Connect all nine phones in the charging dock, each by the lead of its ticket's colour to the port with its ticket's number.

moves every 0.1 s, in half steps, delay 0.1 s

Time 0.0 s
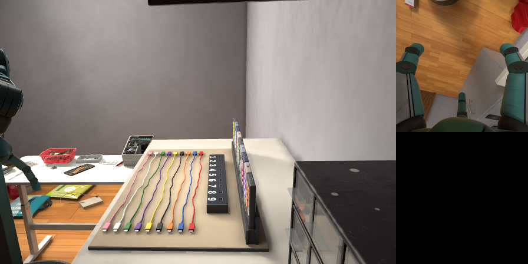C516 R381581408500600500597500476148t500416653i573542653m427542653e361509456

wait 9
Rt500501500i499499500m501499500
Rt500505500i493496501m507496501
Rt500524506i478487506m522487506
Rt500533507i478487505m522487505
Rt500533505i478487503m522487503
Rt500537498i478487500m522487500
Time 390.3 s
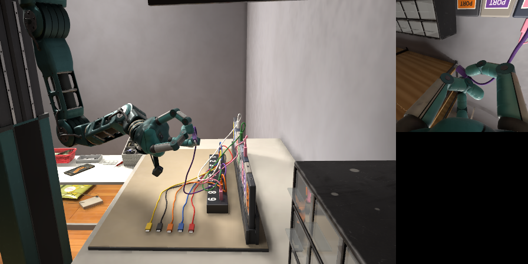C516 R498550415588491454535447577024t500529607i514508636m486508636e399564488

R549494508553482507500
R547498508553484509500
R545502509552484511500
R542506507552484513500
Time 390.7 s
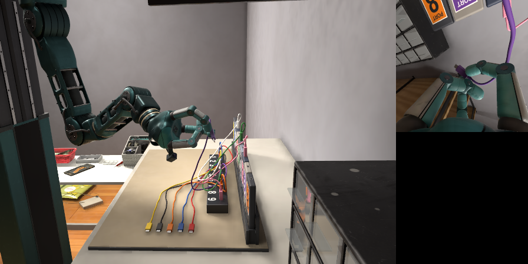C516 R508549417593507464528422556024t500529607i514508636m486508636e410560480

R541508508552486515500
R538510506552490515500
R538514506550490516500
R540524504550492516500
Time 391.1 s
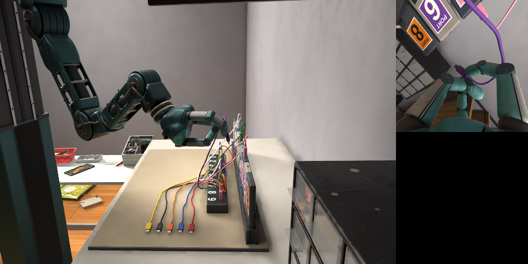C516 R517551419594526479531409528024t500529607i514508636m486508636e421553470

R542536503546494515500
R542550503531496510500
R535556501
R519542502
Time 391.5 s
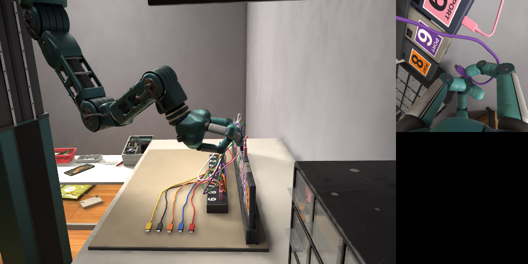C516 R525559420592538493539408501024t500529607i514508636m486508636e430544462

R506520501
R500508500
hold
hold
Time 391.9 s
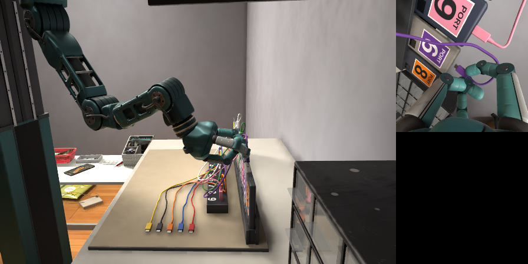C516 R528565420592539494539408500024t500529607i514508636m486508636e431544462

hold
R500502502
R498506502
R498506500
R500504500
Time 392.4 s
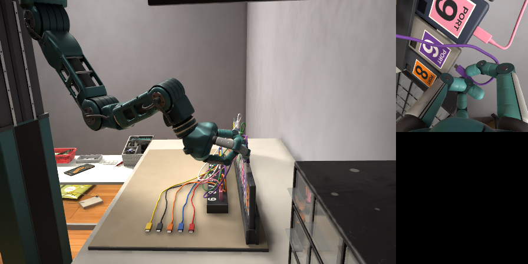C516 R528565420592539494539408501024t500529607i514508636m486508636e431544462

R500502500
R500502500
R500504500
hold
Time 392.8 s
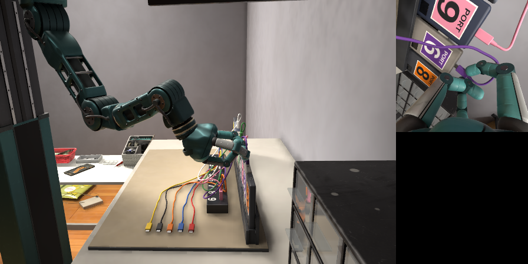C516 R527566420592539494539408501024t500529607i514508636m486508636e430544462

hold
R500504500
R500506500
R500506500
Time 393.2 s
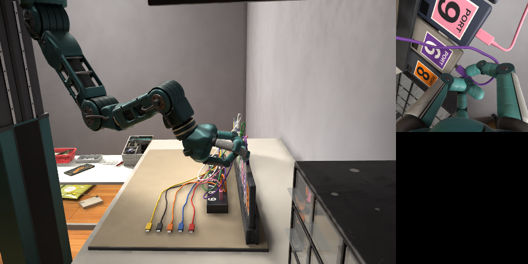C516 R527566420592539494539408501024t500529607i514508636m486508635e430544462

hold
hold
R500508500
R500510500
R500512500
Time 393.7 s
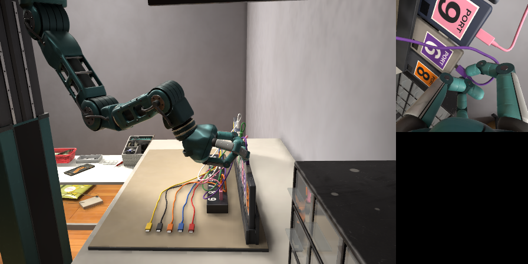C516 R527566420592538494538408501024t500529607i514508636m486508635e430544462

R500514500
R500514500
R500516500
R500518500
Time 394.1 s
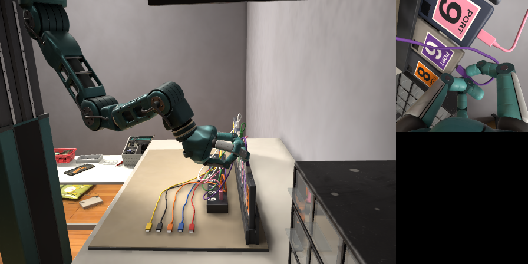C516 R527567420592538494538408501024t500529607i514508636m486508635e430544462

R500518500
R500514500
hold
hold
R500508500i486492490m514492490
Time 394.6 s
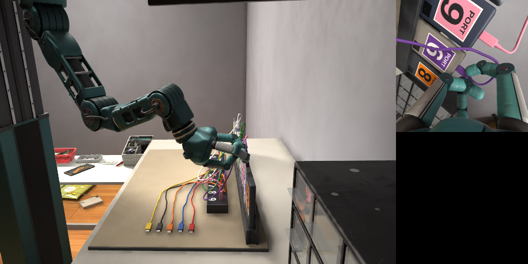C516 R527568420592538494538407501024t500529607i514508636m486508635e430544462

R500502500
hold
Rt500499500
hold
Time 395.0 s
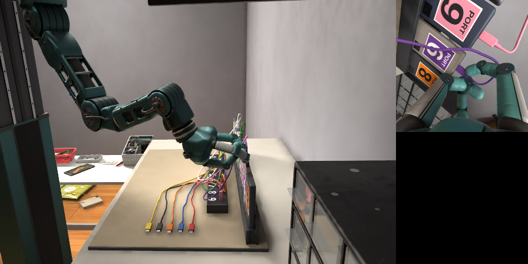C516 R527568420592539494539408501024t500529607i514508636m486508636e430544462

Ri491495494m509495494
Ri501500500m499500500
Ri500500501m500500501
Ri499500500m501500500
